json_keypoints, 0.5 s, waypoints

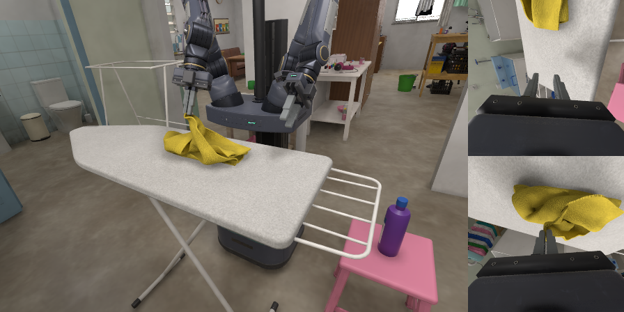R 516 28 1021, 43 -2 -90, -34 92 -18, 3. L 419 314 996, 74 -7 -66, -65 14 -74, 30. Camera 1046 554 1228, -73 -51 -46, -54 84 -7
{"right": {"points": [464.6, 30.0, 1130.0, 519.7, 17.4, 1023.5, 511.9, 38.2, 1019.4]}, "left": {"points": [329.8, 321.8, 1076.2, 402.8, 317.3, 977.7, 435.5, 310.4, 1015.1]}}

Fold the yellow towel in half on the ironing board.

{"right": {"points": [475.5, 6.5, 1141.9, 520.0, -4.2, 1030.5, 516.1, 15.5, 1028.9]}, "left": {"points": [331.7, 264.6, 1058.4, 407.9, 254.2, 962.9, 439.2, 248.3, 1001.7]}}
